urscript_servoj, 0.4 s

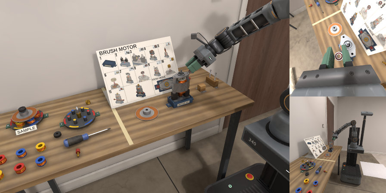R joints 77 3 125 68 47 72, 278 -372 212, 75 -21 -63, -28 -96 -2, 24. Torso joints 433. Base. Camera 777 345 634, -29 -78 -56, -92 39 -6
servoj([1.3428, 0.0548, 2.1751, 1.1910, 0.8230, 1.2642])
rq_move(190)
set_torso([0.433])
set_base([0.000, 0.000, 0.0000])

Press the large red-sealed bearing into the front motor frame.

servoj([1.3545, 0.0962, 2.0655, 1.1460, 0.8124, 1.3738])
rq_move(255)
set_base([0.000, 0.000, -0.0005])
